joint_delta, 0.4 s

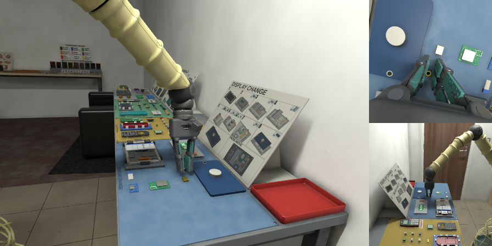R joints 139 2 24 95 -38 -57 128, 772 -80 26, 2 -25 -97, -100 -7 -1, 15. Torso joints 437. Base. Camera 613 -692 354, 23 93 -29, 97 -23 5

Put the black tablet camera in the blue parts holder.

R500500500500500500500512
